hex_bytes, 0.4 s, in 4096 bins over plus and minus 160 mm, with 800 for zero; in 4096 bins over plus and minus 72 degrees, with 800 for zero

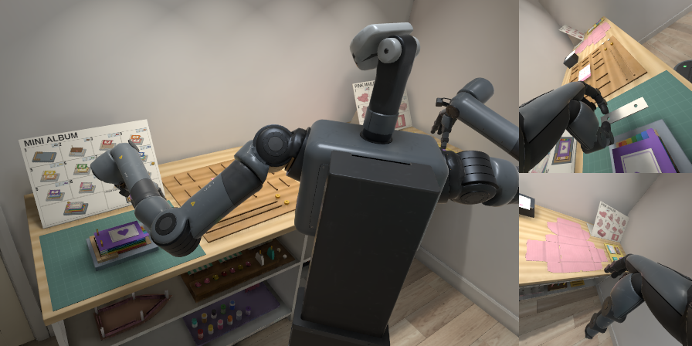R 653 509 1123, 0 100 0, 22 0 98, 96, tips 17 -13 122, 29 106 123, 6 107 125, -18 107 121. L -305 750 946, 0 100 0, -73 0 -68, 5, tips 17 -30 108, 25 -60 110, 6 -44 64, -14 -42 57. Base. Camera 847, 4 52 85, 100 -7 0

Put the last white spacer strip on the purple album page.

8008008008008008000008008008008008008008008008008008008006BEC807FE805800807FFF800800800800800800800800800800800800800800800
